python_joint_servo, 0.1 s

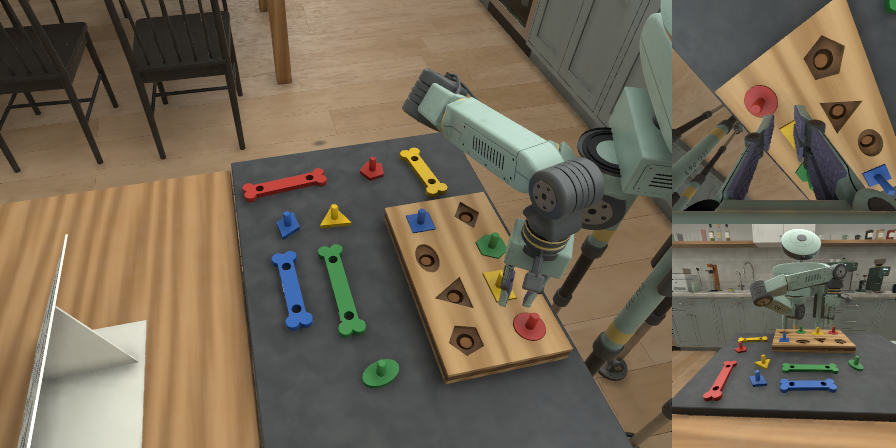R joints 11 110 -56 128 -53 101 46, 371 262 102, 0 0 -100, 99 -16 0, 25. Torso joints 455. Base. Camera 555 789 822, 15 -64 -75, -98 -22 -1
arm.servo_j([0.193, 1.918, -0.984, 2.232, -0.927, 1.771, 0.803])
arm.gripper.move(0.025)
torso.move(0.455)
base.move(0.000, 0.000, 0.000)

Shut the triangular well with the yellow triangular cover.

arm.servo_j([0.326, 1.878, -0.976, 2.212, -0.955, 1.820, 0.650])
arm.gripper.move(0.027)
